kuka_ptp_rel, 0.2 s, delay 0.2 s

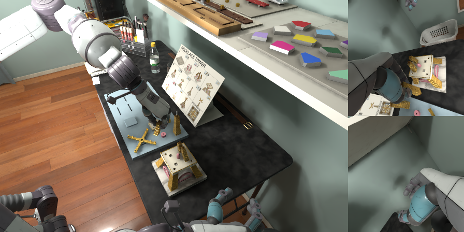R joints 39 20 46 121 33 -65 66, 648 -641 996, 90 30 -31, 32 -95 0, 45, tips 21 26 153, 30 91 154, 6 91 154. L joints 137 11 -105 101 75 -51 34, 672 -236 950, 12 14 -98, -47 88 7, 1, tips 22 -43 153, 25 -72 155, 9 -56 78. Torso joints 362. Base. Camera 372 -719 1540, 44 57 -70, 78 -63 -2

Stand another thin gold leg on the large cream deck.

R: PTP_REL {A1 -0.49, A2 -0.44, A3 -0.03, A4 -0.20, A5 -0.04, A6 0.54, A7 -0.41}
R: GRIP(44.7)
L: PTP_REL {A1 -4.47, A2 -3.14, A3 2.41, A4 -5.74, A5 7.04, A6 -0.21, A7 -17.61}
L: GRIP(0.0)
SET_torso({t1 5.7})
